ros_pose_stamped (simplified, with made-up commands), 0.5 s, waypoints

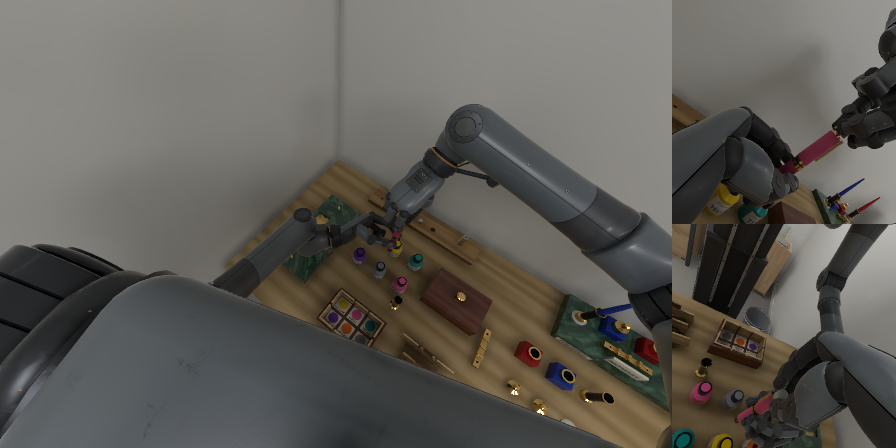R 438 -18 234, 1 0 -100, -79 61 -1, 11, tips 17 33 123, 25 60 124, 6 61 124, -13 40 66. L 440 -12 143, -17 -99 -1, -99 17 -1, 8, tips 17 -34 124, 25 -59 125, 6 -59 124, -14 -42 56. Base. Head 20 60. Camera 113 23 729, 47 17 -87, 34 -94 0
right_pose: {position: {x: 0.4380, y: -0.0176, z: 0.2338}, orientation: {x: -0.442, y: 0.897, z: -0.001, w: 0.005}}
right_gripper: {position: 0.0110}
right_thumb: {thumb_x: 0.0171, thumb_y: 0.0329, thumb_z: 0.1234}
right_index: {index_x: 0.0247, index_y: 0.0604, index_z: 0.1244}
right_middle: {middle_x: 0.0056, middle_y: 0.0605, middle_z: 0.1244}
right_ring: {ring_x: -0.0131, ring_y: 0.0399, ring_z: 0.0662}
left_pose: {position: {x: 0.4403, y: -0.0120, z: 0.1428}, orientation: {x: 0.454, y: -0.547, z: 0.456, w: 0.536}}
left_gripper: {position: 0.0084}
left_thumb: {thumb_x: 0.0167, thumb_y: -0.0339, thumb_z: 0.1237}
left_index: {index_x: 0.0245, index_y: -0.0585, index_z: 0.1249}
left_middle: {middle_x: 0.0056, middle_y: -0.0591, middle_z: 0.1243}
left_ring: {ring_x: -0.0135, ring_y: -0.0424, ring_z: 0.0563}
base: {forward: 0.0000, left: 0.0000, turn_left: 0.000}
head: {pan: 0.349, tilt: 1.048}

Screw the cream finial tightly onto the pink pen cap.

right_pose: {position: {x: 0.4383, y: -0.0171, z: 0.2338}, orientation: {x: -0.172, y: 0.985, z: -0.004, w: 0.006}}
right_gripper: {position: 0.0000}
right_thumb: {thumb_x: 0.0173, thumb_y: 0.0393, thumb_z: 0.1223}
right_index: {index_x: 0.0246, index_y: 0.0554, index_z: 0.1244}
right_middle: {middle_x: 0.0056, middle_y: 0.0558, middle_z: 0.1238}
right_ring: {ring_x: -0.0133, ring_y: 0.0399, ring_z: 0.0657}
left_pose: {position: {x: 0.4404, y: -0.0114, z: 0.1430}, orientation: {x: 0.454, y: -0.547, z: 0.456, w: 0.536}}
left_gripper: {position: 0.0000}
left_thumb: {thumb_x: 0.0198, thumb_y: -0.0559, thumb_z: 0.1154}
left_index: {index_x: 0.0236, index_y: -0.0459, index_z: 0.1201}
left_middle: {middle_x: 0.0056, middle_y: -0.0508, middle_z: 0.1208}
left_ring: {ring_x: -0.0133, ring_y: -0.0416, ring_z: 0.0568}
head: {pan: 0.347, tilt: 1.046}
